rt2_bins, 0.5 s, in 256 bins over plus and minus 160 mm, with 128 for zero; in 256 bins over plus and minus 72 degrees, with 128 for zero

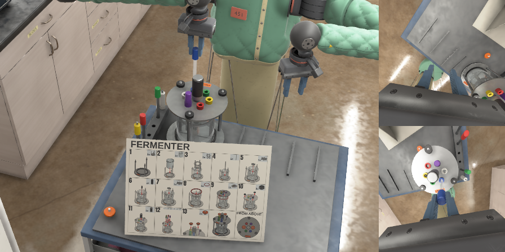R 564 -118 363, 0 0 -100, -4 -100 0, 19. L 588 213 289, 0 0 -100, 46 -89 0, 40. Base. Camera 1897 184 1304, -71 -17 -68, -25 97 2

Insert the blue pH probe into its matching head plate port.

0 128 128 88 128 128 128 255 128 128 128 128 128 128 163 128 128 128
